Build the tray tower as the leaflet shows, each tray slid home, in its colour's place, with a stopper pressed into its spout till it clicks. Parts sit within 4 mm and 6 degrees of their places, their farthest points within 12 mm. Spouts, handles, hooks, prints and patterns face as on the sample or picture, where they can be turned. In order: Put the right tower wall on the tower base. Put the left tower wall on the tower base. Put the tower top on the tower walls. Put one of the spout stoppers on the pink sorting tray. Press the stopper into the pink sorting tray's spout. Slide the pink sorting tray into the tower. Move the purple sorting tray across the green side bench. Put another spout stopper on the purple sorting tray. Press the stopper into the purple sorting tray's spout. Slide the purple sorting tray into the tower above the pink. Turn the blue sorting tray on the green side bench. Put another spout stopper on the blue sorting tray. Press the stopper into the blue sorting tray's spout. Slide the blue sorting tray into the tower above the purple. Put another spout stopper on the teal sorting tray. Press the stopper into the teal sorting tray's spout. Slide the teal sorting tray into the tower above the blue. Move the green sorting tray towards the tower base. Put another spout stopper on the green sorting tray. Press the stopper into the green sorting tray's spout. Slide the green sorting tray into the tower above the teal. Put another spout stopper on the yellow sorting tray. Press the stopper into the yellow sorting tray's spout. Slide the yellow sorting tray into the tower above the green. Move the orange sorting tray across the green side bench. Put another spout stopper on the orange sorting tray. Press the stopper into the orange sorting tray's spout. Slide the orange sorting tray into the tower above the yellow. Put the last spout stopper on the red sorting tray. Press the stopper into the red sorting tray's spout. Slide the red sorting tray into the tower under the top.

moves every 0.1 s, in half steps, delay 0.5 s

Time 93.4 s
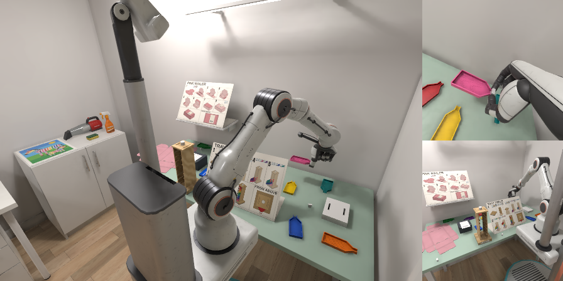C525 R633653491488599511565499576002t524549654i526583656m509563590r486559581l469559573e544543408

R420432476500524504500
R417438474501524503500
R415446473501522503500
R414452475500522504500
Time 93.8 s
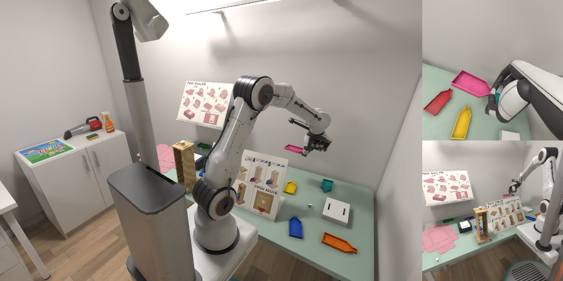C525 R619635487489599513575499566003t524549654i526583656m509564589r486560580l469559572e526532399

R410456474498522503500
R406462472499522502500
R404468473501524503500
R399474472500524504500
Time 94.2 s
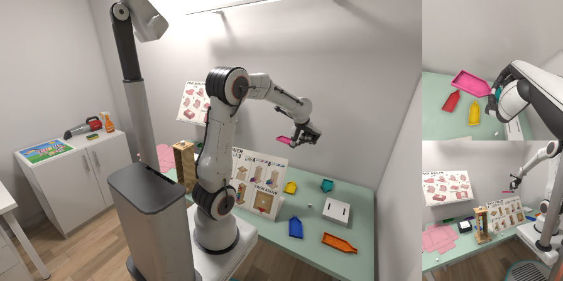C525 R602621481491598517586499551003t524549654i526583656m509564589r486560580l469559572e506526387

R398480471500524504500
R398486471500524504500
R395492472498524503500
R397496473498524503500
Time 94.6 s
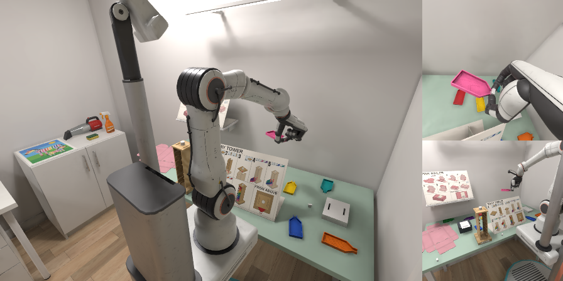C525 R584614477494598520593499536003t524549654i526583656m509564589r486560580l469559572e494525376

R395502475501524503500
R397508473501524503500
R395512472498524503500
R395516475497522505500
